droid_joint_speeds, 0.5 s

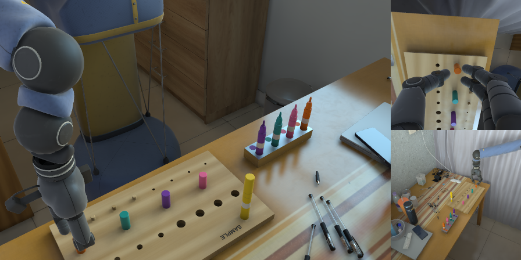R joints 114 36 -132 76 -71 26 -56, 895 -422 88, -5 -1 -100, -100 -4 5, 24, tips 0 -24 177, 15 23 178, -15 22 178. Torso joints 552. Base. Camera 1369 -461 686, -65 42 -64, 54 84 0

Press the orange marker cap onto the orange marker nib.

[-0.07, 0.01, 0.01, 0.00, 0.05, -0.05, 0.02, 0.85, 0.000, 0.004, 0.000, 0.000, -0.005, 0.000, 0.000, -0.003, 0.000, 0.000, 0.000, 0.000, 0.000]
